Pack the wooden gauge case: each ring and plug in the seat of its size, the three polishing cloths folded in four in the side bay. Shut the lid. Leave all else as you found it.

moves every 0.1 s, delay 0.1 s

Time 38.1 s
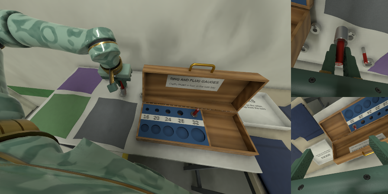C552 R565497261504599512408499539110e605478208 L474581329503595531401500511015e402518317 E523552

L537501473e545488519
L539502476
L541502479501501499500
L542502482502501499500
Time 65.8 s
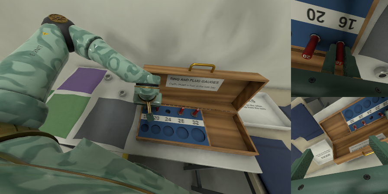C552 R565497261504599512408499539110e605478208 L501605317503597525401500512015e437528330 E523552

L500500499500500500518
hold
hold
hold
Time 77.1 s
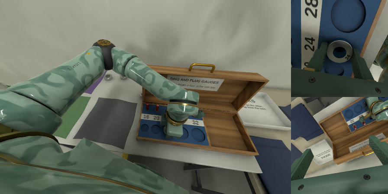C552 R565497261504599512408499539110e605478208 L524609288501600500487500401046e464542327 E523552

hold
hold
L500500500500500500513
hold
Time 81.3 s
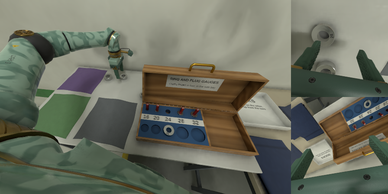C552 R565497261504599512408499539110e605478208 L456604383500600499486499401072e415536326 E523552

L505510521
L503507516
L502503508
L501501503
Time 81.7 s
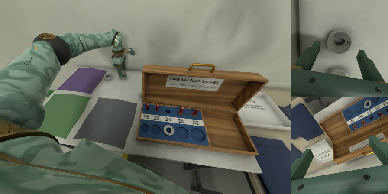C552 R565497261504599512408499539110e605478208 L457607390500600499486499401072e423539328 E523552

hold
hold
L500505498
L500511497501500500497
L499515497
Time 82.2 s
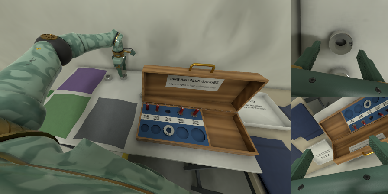C552 R565497261504599512408499539110e605478208 L458609390500600500486500401072e423540328 E523552

L499517498500500500497
L500515499
L500511499
hold
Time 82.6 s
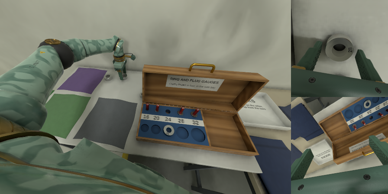C552 R565497261504599512408499539110e605478208 L457615389500600500486500401066e423543328 E523552

hold
hold
L500500500500500500460
L500500500500500500460
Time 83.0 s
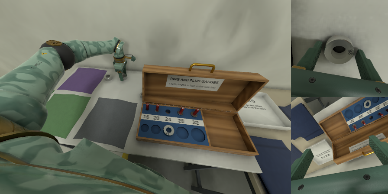C552 R565497261504599512408499539110e605478208 L457616389500600500486500401066e423544328 E523552

L500500499500500500460
L500499499500500500490
L500499500500500500490
L500499500500500500490
hold
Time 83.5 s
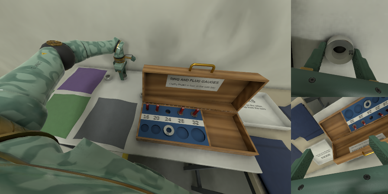C552 R565497261504599512408499539110e605478208 L457616390500600500486500401052e423544328 E523552

hold
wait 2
L499491498
L499481496
L499470492
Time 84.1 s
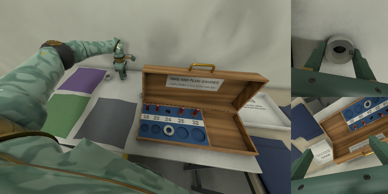C552 R565497261504599512408499539110e605478208 L457614389500600500486500401052e422541328 E523552

L498464486
L498469475
L498478464
L498486456e467488485
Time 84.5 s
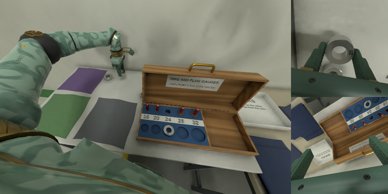C552 R565497261504599512408499539110e605478208 L457602381500600501486501401052e411534324 E523552

L499491454e471490485
L499494453e472495484
L498494454
L498494453
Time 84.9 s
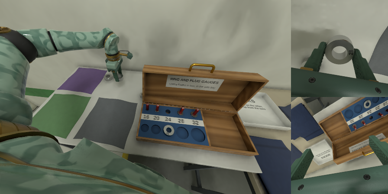C552 R565497261504599512408499539110e605478208 L456599362500600501486501401052e398532317 E523552

L499493454
L499494454
L498494453
L498494453
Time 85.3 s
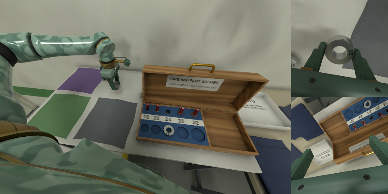C552 R565497261504599512408499539110e605478208 L455597343499600501486501401052e390532311 E523552

L500494453
L505494455
L510495456
L518496460
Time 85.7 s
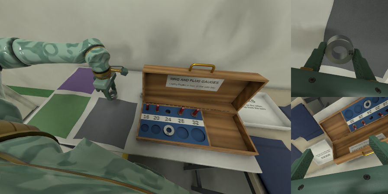C552 R565497261504599512408499539110e605478208 L456595324499600501486501401052e387533308 E523552

L526497464499500499500
L535498470e532494526
L540499477e543493530
L543500482
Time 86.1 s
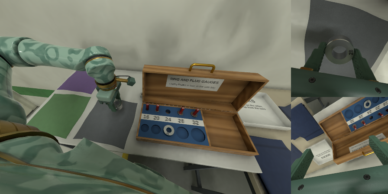C552 R565497261504599512408499539110e605478208 L468594310500600501486501401052e400531318 E523552

L544500484
L544500484
L543500484
L544500484
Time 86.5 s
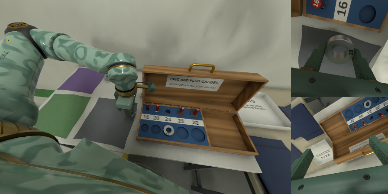C552 R565497261504599512408499539110e605478208 L486595304499600500486500401052e422531328 E523552

L545500485
L545500485
L544500485
L544500484
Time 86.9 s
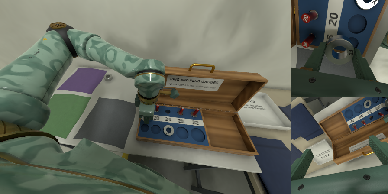C552 R565497261504599512408499539110e605478208 L505595298499600500486500401052e444533330 E523552

L544500484
L544500485
L545500485
L543503485
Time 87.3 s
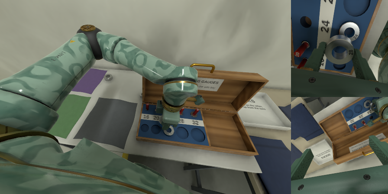C552 R565497261504599512408499539110e605478208 L523596292499600500486500401052e464534327 E523552

L540506485
L529513489
L518519492
L509519495
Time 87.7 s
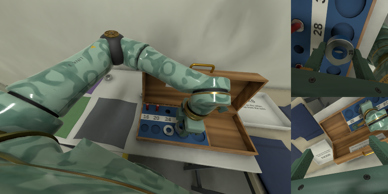C552 R565497261504599512408499539110e605478208 L537600287499600500486500401052e476538323 E523552

L505514497
L503507498
L501501499501500500500
L500499500
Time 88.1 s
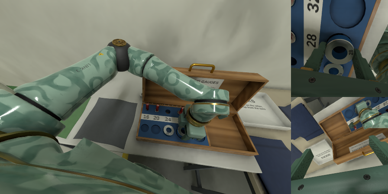C552 R565497261504599512408499539110e605478208 L539605286500600500486500401052e478540322 E523552

hold
hold
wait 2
L499500500
L499501500
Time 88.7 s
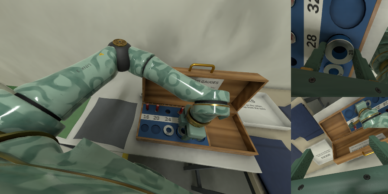C552 R565497261504599512408499539110e605478208 L539606286500600501486501401052e478540322 E523552

L500502500
L500502499
L500503499
L500503500
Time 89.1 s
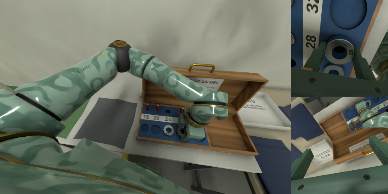C552 R565497261504599512408499539110e605478208 L539607286500600501486501401052e478541322 E523552

L500503500
L499503499
L499503499
L500502500
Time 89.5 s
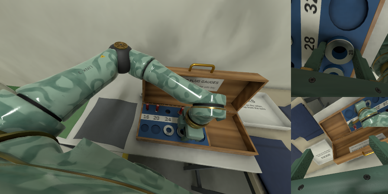C552 R565497261504599512408499539110e605478208 L539609286500600501486501401052e478542321 E523552

L500501500
L500499500
hold
hold
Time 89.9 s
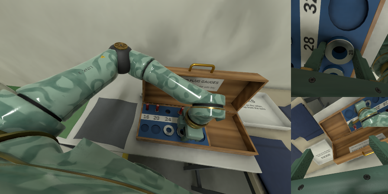C552 R565497261504599512408499539110e605478208 L539609286500600501486501401052e478542321 E523552

hold
hold
hold
L500500500500500500513
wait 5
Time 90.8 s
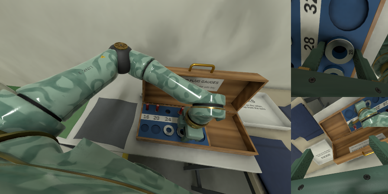C552 R565497261504599512408499539110e605478208 L539609286500600500486500401065e478542322 E523552

hold
hold
L499491500
L497481500500500500504
L494471501
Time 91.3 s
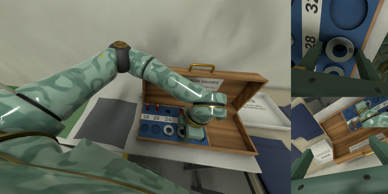C552 R565497261504599512408499539110e605478208 L539605286500600500486500401069e477540322 E523552

L489466503
L478473507
L466484512500500500503
L458493514
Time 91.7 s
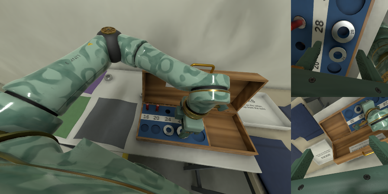C552 R565497261504599512408499539110e605478208 L530594289500600501486501401072e468532326 E523552

L456498515
L456500515
L456500514
L457500514
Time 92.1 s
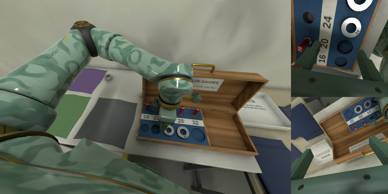C552 R565497261504599512408499539110e605478208 L511594295501600501486501401072e449531330 E523552

L456500515499500501503
L457500515
L456500515
L457500514
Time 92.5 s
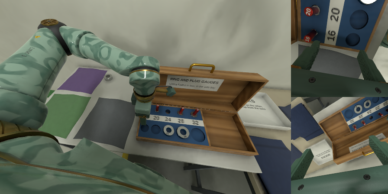C552 R565497261504599512408499539110e605478208 L493594302501600500486500401075e427530329 E523552

L456500515500500501503
L457499515
L456500516
L457500518
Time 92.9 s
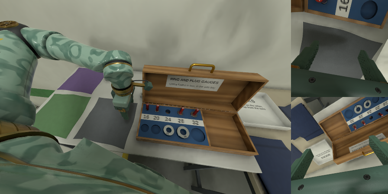C552 R565497261504599512408499539110e605478208 L475594308501600500486500401078e404530320 E523552

L459501521
L463502525
L466502530
L469503534
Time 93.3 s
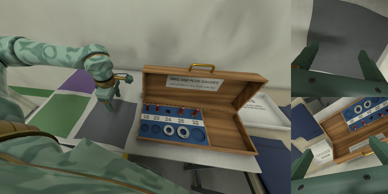C552 R565497261504599512408499539110e605478208 L459594318501600500486500401078e387532308 E523552

L472504537
L475505540
L477505541
L478505541
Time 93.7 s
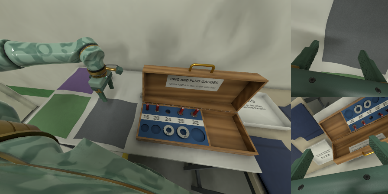C552 R565497261504599512408499539110e605478208 L448596334501600499486499401078e383534304 E523552

L478504541
L478504541
L478505542
L479505542
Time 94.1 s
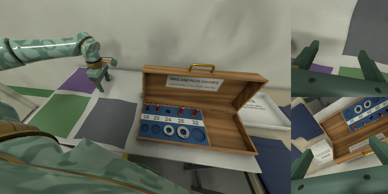C552 R565497261504599512408499539110e605478208 L439598352501600499486499401078e384534305 E523552

L480506542
L482507543
L484509543
L489511542501500501500
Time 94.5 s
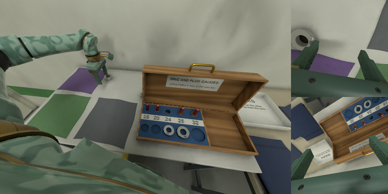C552 R565497261504599513408499539110e605478208 L431601369501600499486499401078e390534311 E523552

L493512541
L497512536
L499512529
L500510521
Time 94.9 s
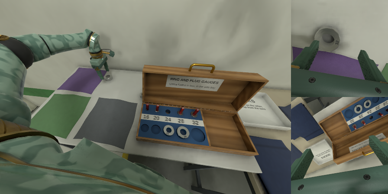C552 R565497261504599512408499539110e605478208 L429606384501600499486499401078e401537319 E523552

L500506515
L500503508
L500501503
hold
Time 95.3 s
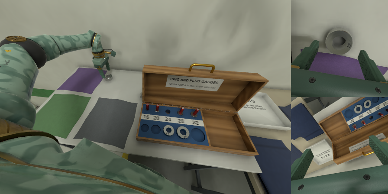C552 R565497261504599512408499539110e605478208 L429608388500600500486500401078e405538321 E523552

hold
L501505500
L501511500500499501497
L501515499
L500516499501500500500
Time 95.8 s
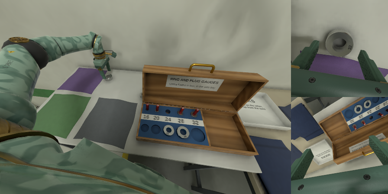C552 R565497261504599512408499539110e605478208 L429611388499600500487500401075e406540322 E523552

L499514499
L499510500
L500505500
L501501500500500500497
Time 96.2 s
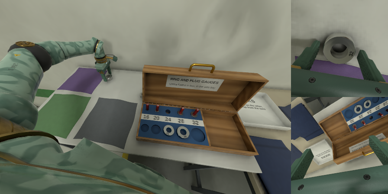C552 R565497261504599512408499539110e605478208 L429617388500600500486500401075e407542322 E523552

hold
hold
hold
hold
L500500500500500500460
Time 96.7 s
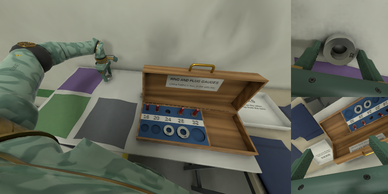C552 R565497261504599512408499539110e605478208 L429617388500600500486500401072e407542322 E523552

L500500499500500500460
L500500499500500500490
L500500500500500500490
L500500500500500500490
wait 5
L499491498
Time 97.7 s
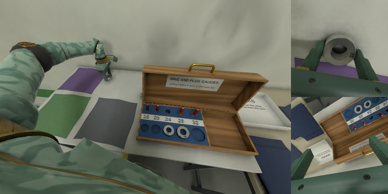C552 R565497261504599512408499539110e605478208 L429617388500600500486500401059e407542322 E523552

L499482496e493487497
L500470493
L502463486
L507468475
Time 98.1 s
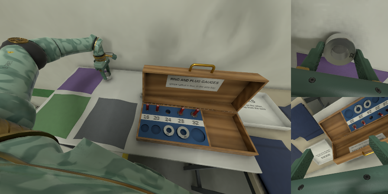C552 R565497261504599512408499539110e605478208 L429608386500600501486501401059e402536320 E523552

L511477465
L515487460
L517491457
L517493456
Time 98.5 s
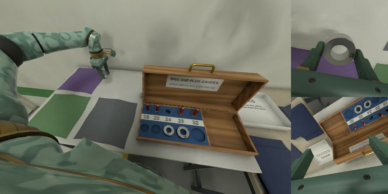C552 R565497261504599512408499539110e605478208 L434600371499600501486501401059e392533312 E523552

L517494456
L517494457499500499500
L517494457
L517493457
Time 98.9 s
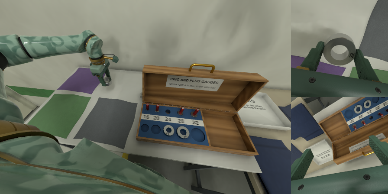C552 R565497261504599512408499539110e605478208 L441598353500600501486501401059e386533307 E523552

L517493457
L517494456
L517494457
L519494457
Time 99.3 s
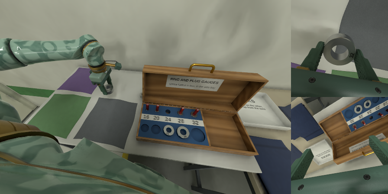C552 R565497261504599512408499539110e605478208 L448596335499600501486501401059e384534305 E523552

L521494458
L525495461e513494513
L530496465e521493520
L535497470e528494526
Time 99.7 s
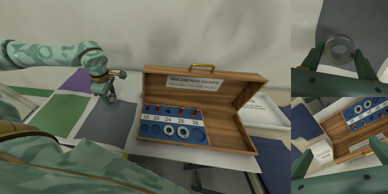C552 R565497261504599512408499539110e605478208 L458594319499600501486501401059e389532310 E523552

L538498475499500499500e536495528
L541499479e543495529
L543498483
L545499485
